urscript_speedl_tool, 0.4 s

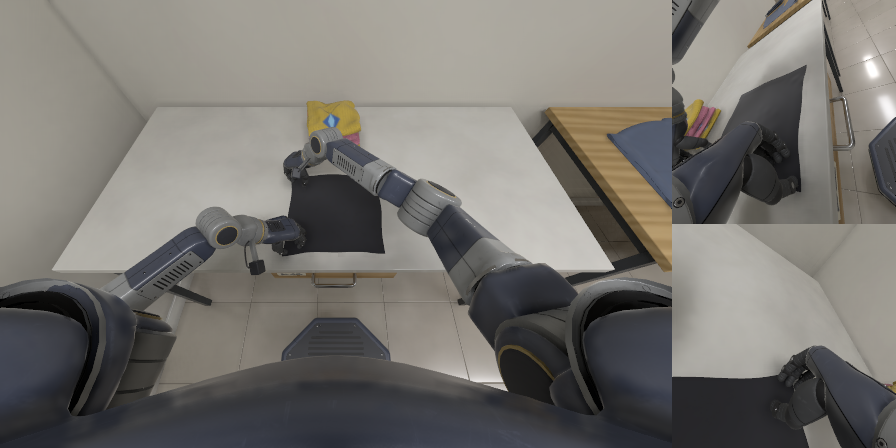R -129 599 513, 0 100 0, -85 0 53, 28, tips 15 25 124, 21 68 125, 4 68 125, -13 69 121, -28 71 109. L -128 599 264, 0 100 0, -85 0 -53, 28, tips 15 -25 124, 21 -68 125, 4 -68 125, -12 -69 122, -28 -71 109. Base. Head 0 60. Camera 1415, 0 87 50, 100 0 0

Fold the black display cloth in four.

speedl(in_tool([-0.001, -0.002, 0.015, 0.00, 0.00, 0.00]), a=5) # right
rq_move(180) # right
set_thumb([0.000, 0.000, 0.000]) # right
set_index([0.000, 0.000, 0.000]) # right
set_middle([-0.002, 0.000, 0.000]) # right
set_ring([0.000, 0.000, 0.000]) # right
set_little([0.000, 0.000, 0.000]) # right
speedl(in_tool([0.001, 0.000, 0.007, 0.00, 0.00, 0.00]), a=5) # left
rq_move(181) # left
set_thumb([0.000, 0.000, 0.000]) # left
set_index([0.000, 0.000, 0.000]) # left
set_middle([0.000, 0.000, 0.000]) # left
set_ring([0.000, 0.000, 0.000]) # left
set_little([0.000, 0.000, 0.000]) # left
set_base([0.000, 0.000, 0.000])
set_head([0.00, 0.00])
